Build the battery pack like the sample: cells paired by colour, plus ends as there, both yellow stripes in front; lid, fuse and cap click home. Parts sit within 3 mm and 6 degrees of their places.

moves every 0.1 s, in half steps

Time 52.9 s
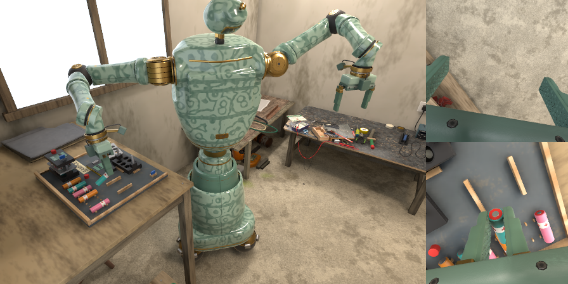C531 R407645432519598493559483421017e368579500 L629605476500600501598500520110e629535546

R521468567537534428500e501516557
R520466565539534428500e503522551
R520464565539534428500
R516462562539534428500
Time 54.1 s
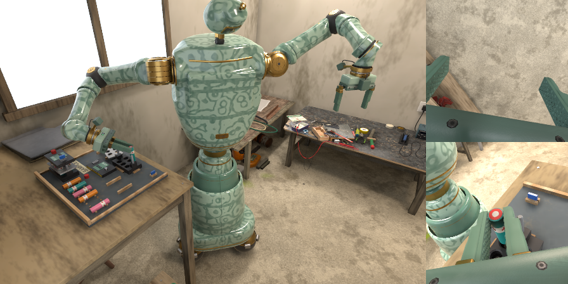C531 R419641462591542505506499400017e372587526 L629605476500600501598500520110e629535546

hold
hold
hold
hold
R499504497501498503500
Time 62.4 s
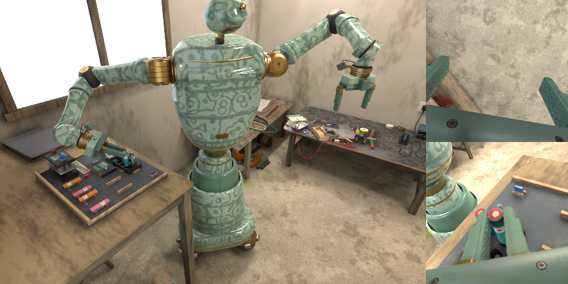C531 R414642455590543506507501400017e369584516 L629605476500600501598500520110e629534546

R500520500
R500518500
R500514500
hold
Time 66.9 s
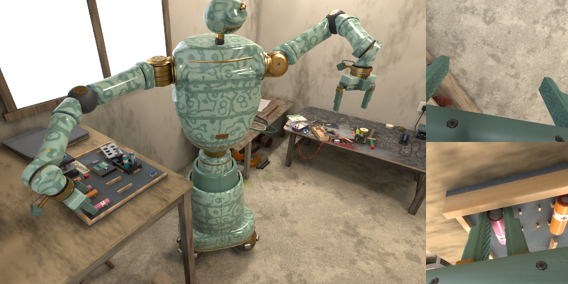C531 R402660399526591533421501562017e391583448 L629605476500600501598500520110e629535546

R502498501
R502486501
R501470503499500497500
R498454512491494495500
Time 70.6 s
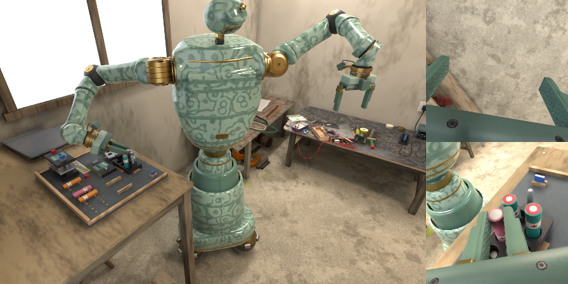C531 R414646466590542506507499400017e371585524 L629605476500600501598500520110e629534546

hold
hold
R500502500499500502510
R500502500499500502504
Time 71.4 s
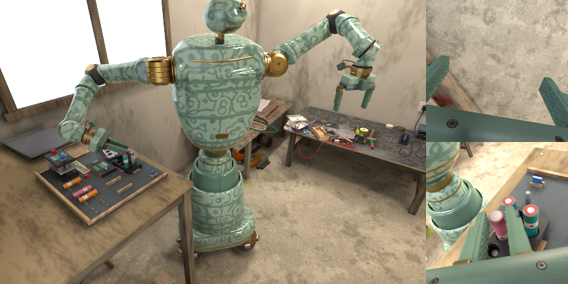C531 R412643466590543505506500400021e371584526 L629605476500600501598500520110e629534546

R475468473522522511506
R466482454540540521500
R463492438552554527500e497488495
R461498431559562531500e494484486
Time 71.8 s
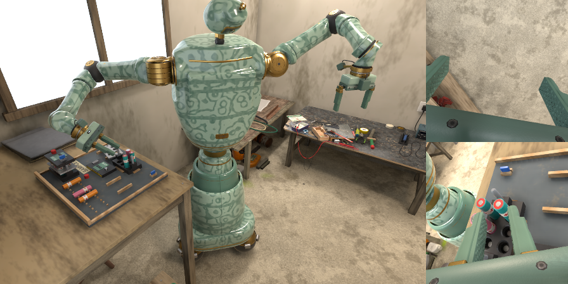C531 R405639455581558493471530409027e371581526 L629605476500600501598499520110e629535546

R458500432561566532500e491480470
R458500434559566533500e489474461
R456502434561566534500e488476446
R456504434561564534500e488478431
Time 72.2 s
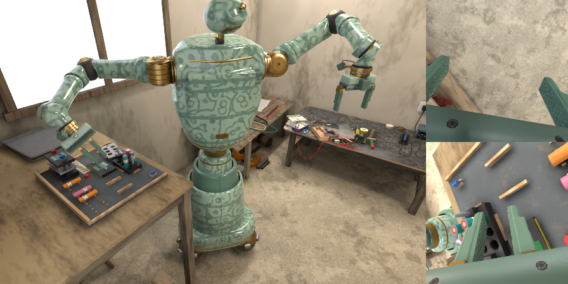C531 R397639442563577490431549446027e369576517 L629605476500600501598499520110e629534546

R456510438561564534500e491482415
R458514441561564534500e495492402
R458514441563564534500e502502394
R457512443563564534500
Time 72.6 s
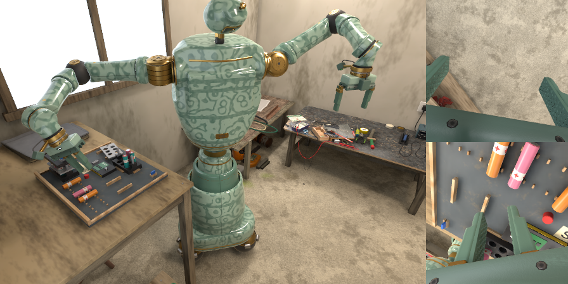C531 R387641427538592508408537514027e368574497 L629605476500600500598500520110e629534546

R459514445561564534500
R462516448559560533500
R471524459548548528500
R483538474530530518500
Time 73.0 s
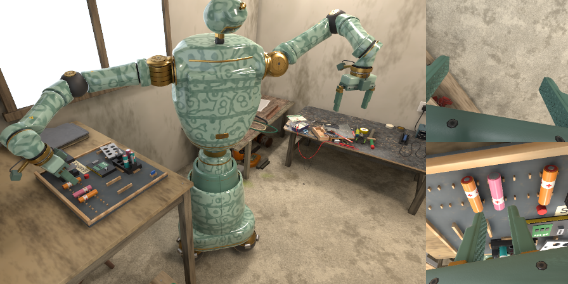C531 R380646417527591531419505558027e374578472 L629605475500600501598500520110e629534546

R491542489515516511500
R494536498
R497524501
hold
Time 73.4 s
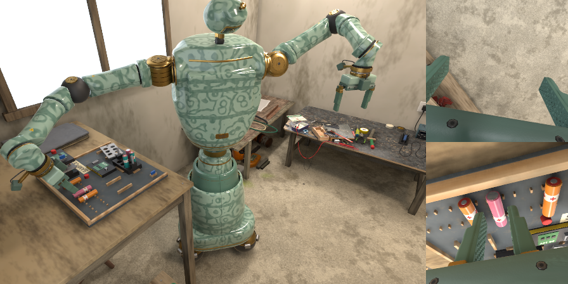C531 R379652416525591534421499562027e377581466 L629605476500600501598500520110e629534546

R500502500
hold
hold
R500510500
R500520500499502497500
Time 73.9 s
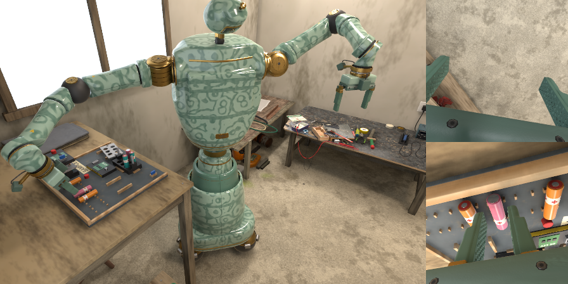C531 R379654416525591533421499561027e377581466 L629605476500600501598500520110e629534546

R502526501
R502526501
R500520500
R499514502
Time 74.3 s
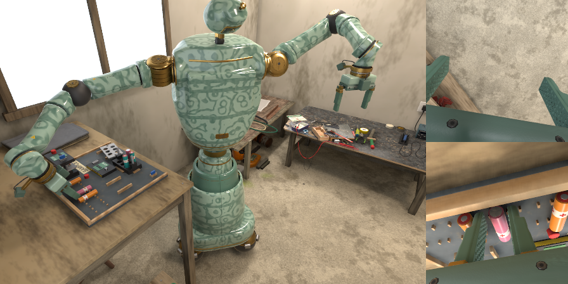C531 R379659416527591533422501562027e378583464 L629605475500600501598500520110e629534546

hold
R500502500500500500473
hold
hold
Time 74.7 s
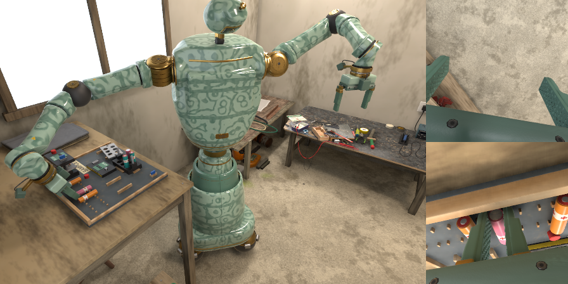C531 R379660416527591533422501562017e379584464 L629605476500600501598500520110e629534546

hold
R499496502
R499484502
R499468502498498499500
R506454508491490495500
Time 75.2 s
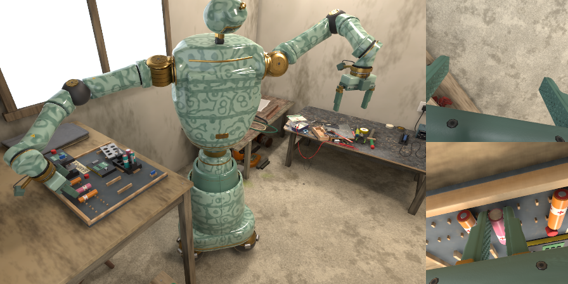C531 R379657416526591532421501562017e378582466 L629605475500600501598500520110e629534546

R512448516480480490500
R522456530462462480500
R531470543448446471500
R536476551439438466500
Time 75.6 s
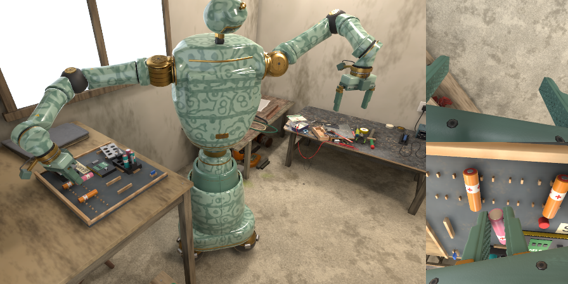C531 R383648422532594516410525535017e370576483 L629605475500600501598500520110e629534546

R540476552438436464500e480478609
R542476553436434463500e490486604
R542474553434434465500e497498596
R541472557435434465500
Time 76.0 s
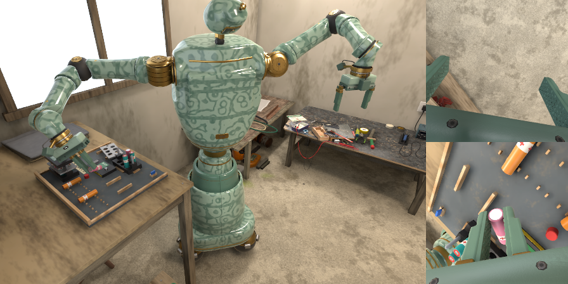C531 R391643432550587496414548480017e367572505 L629605476500600501598500520110e629534546

R542472559435434465500
R542474561435434465500
R542472561435432465500e508522547
R539470563435432465500e507524532
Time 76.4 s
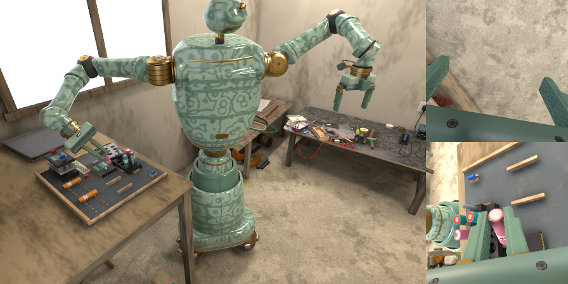C531 R401637446576564489456538418017e369575519 L629605476500600501598500520110e629535546

R537472564437434466500e505520523
R531486556446444471500
R525502546457454476500
R514524528473472485500
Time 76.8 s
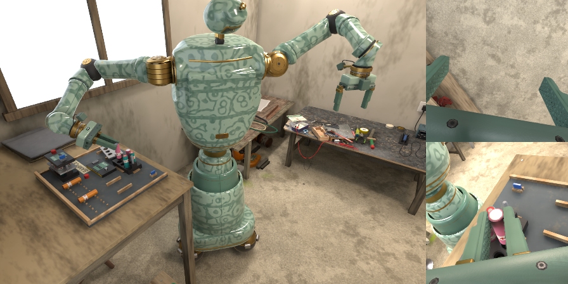C531 R408634458590544502500504400017e370578521 L629605476500600500598500520110e629534546

R505538512489488495500
R501536504
R499522502
R498510499
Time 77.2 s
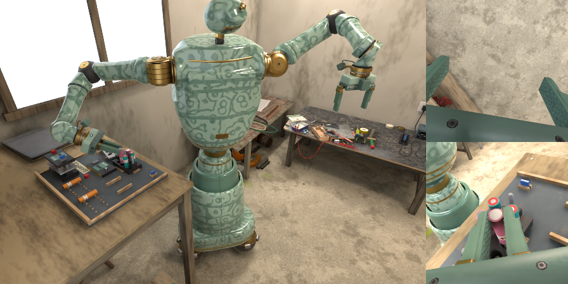C531 R408640460591542505506499400017e369579518 L629605476500600501598500520110e629534546

hold
hold
hold
R502502501
R504508501501500503500
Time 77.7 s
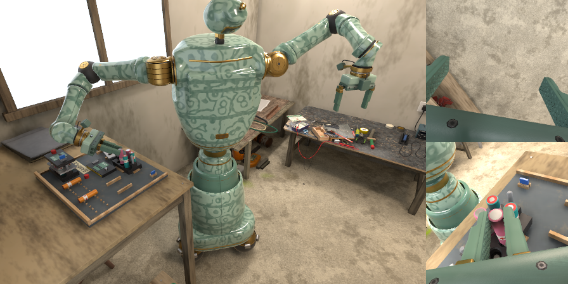C531 R408641460591542505506499400017e369579518 L629605476500600501598500520110e629534546

R504514501
R501518503
R499518502
R500514500
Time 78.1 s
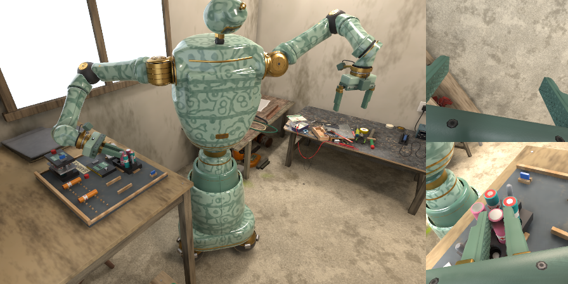C531 R409644460590543505506500400017e369580516 L629605476500600501598500520110e629534546

hold
R500502500
hold
hold
R500500500
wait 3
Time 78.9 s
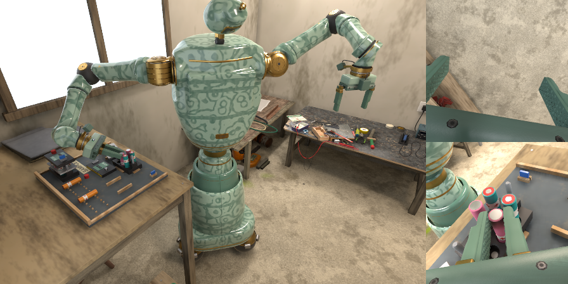C531 R409646460590543505506500400017e369580515 L629605476500600501598500520110e629534546

R500500500500500500510
R500500500500500500504
R498496499
R496486501
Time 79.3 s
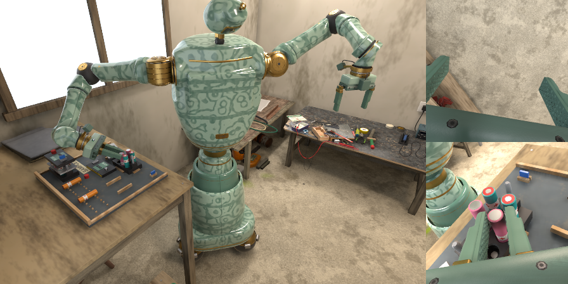C531 R409645460590543505506500400021e368580515 L629605476500600501598500520110e629534546

R493474502
R490460499500502500500
R486456491505508504500
R482466476520520510500
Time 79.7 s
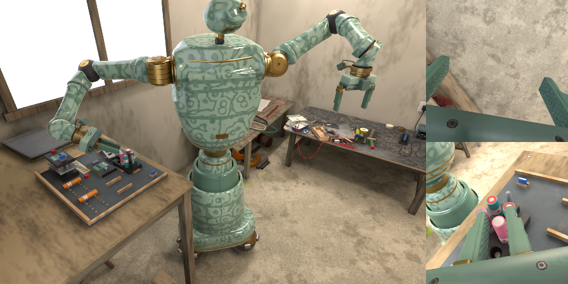C531 R406638459590544503503501400021e369578519 L629605476500600501598499520110e629534546

R481486460534536517506
R480504443547550523500e499492496
R477516434558560529500e497492484
R473518431561564532500e494486471
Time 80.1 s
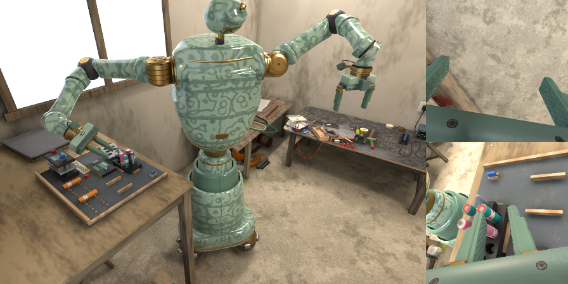C531 R402638448580560492467532411027e369575518 L629605476500600501598499520110e629534546

R473518433561564534500e494482460
R472520435561564534500e494482446
R472518435561566534500e495488436
R471518439561564534500e498496426
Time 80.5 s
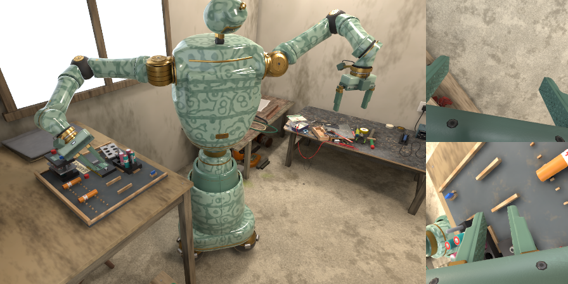C531 R396642433558581491424550457027e367572506 L629605476500600501598500520110e629534546

R472516441561564534500e502506413
R472516441561564534500
R474514442561564534500
R476514444561564534500
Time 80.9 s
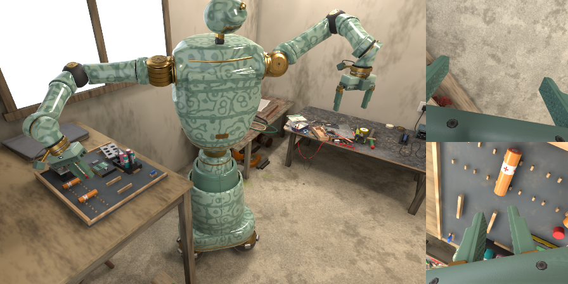C531 R390645421537593509408535519027e369575486 L629605476500600501598499520110e629534546

R478514449557560531500
R482520457550552528500
R487526467537538522500
R493528483519520512500
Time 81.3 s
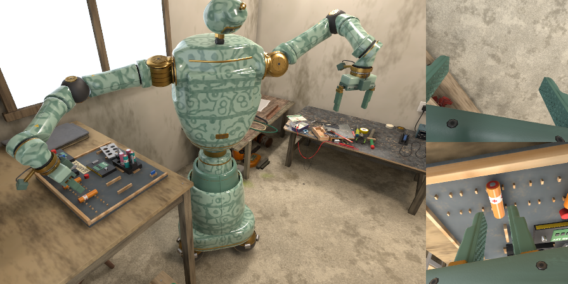C531 R387649411527591531419503559027e378581464 L629605475500600501598499520110e629534546

R497524497507506504500
hold
R500502500500500500500
hold
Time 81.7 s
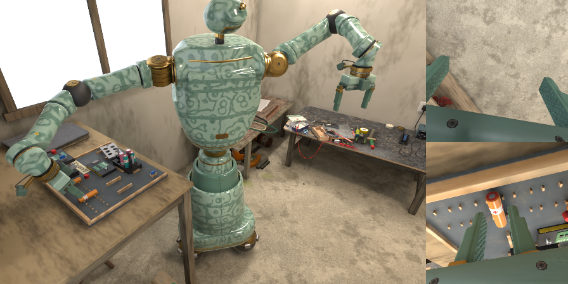C531 R386653411526591533421500562027e380583462 L629605476500600500598499520110e629534546

hold
R500508500
R502520501
R502526501
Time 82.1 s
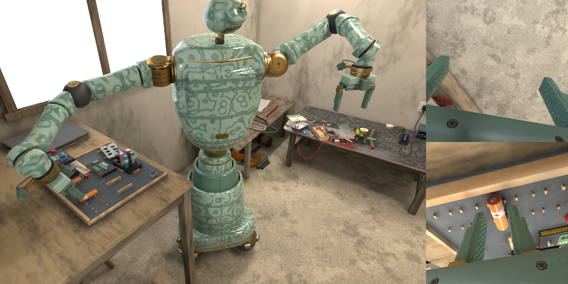C531 R387655410526591533421500562027e380584461 L629605476500600501598500520110e629534546

R500526500
R500522500
R500516500
R500508500
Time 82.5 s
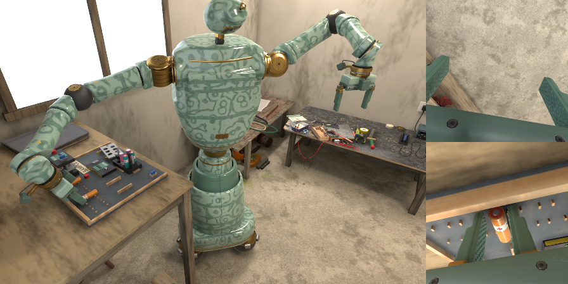C531 R387660410526591533421500562027e382586460 L629605476500600501598500520110e629534546

R500502500500500500473
hold
hold
hold
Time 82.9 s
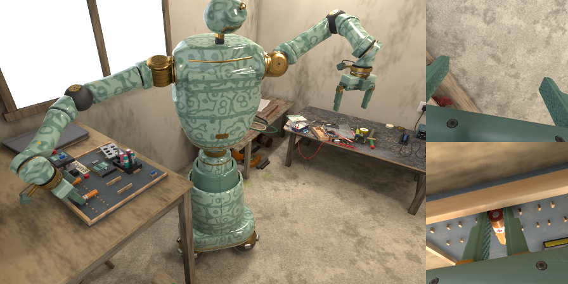C531 R387660410526591533421500562017e382586460 L629605476500600501598500520110e629534546

R500498500
R500484500
R501468503498500499500
R503452511489492495500
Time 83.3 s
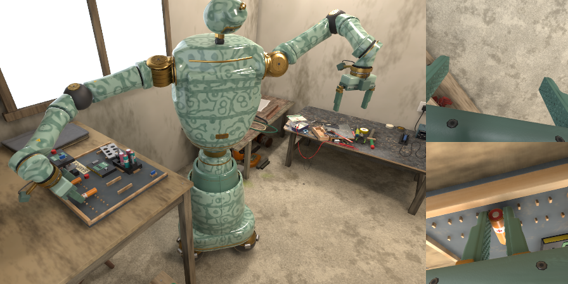C531 R387657410526591533421500562017e381585461 L629605475500600501598500520110e629534546

R505446523479478487500
R511456539463462478500
R515472551450448472500
R519476560441440469500
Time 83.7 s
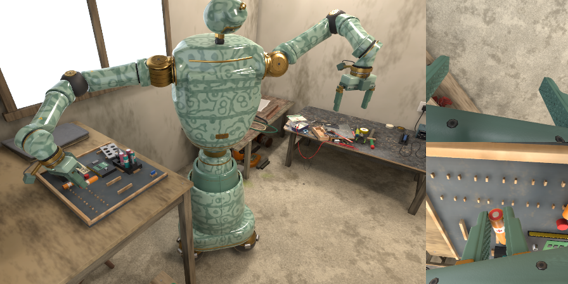C531 R389648418532593516410524536017e371577478 L629605475500600501598500520110e629534546

R522476563439436466500e472464617
R523476566439436466500
R524476564437436466500
R521476565439438466500
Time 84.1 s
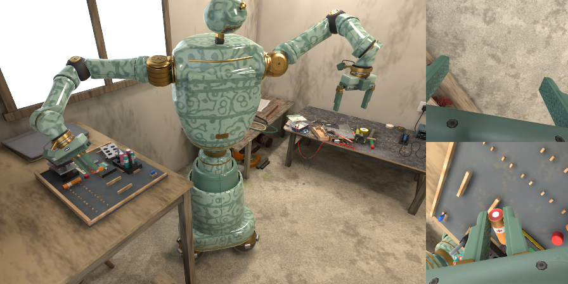C531 R394643431551586494416548475017e367571503 L629605476500600501598500520110e629534546

R523474568439438466500e505504579
R522474570439436466500e508514569
R522472572439436466500e508516555
R523472572439436466500e508516542
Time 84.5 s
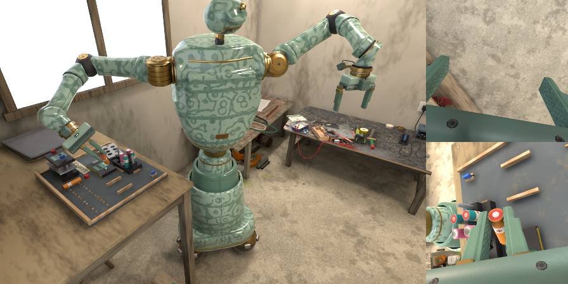C531 R398637446574566489452540422017e369572518 L629605476500600501598500520110e629535546

R522472572439436468500
R520478571443440469500
R520486569452448472500
R523504560468466482500
